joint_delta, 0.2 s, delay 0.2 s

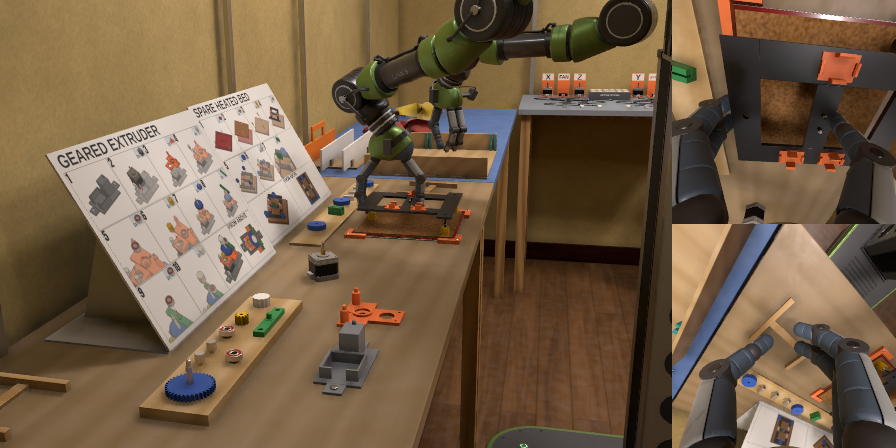R joints 14 -20 106 -24 -53 -141, 370 -331 110, 0 0 -100, -71 70 0, 22, tips 0 -20 146, 12 19 146, -12 19 146. L joints -28 22 49 18 -107 27, 438 -2 51, 0 1 -100, -100 1 0, 101, tips 0 59 146, 12 -60 147, -12 -60 147. Torso joints 838. Base. Camera 146 1482 444, 26 -93 -28, -97 -26 -2

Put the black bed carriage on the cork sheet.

R500500500500500500501t500500500i500500500m500500500 L500514459498525492485t500472500i500525501m500526501
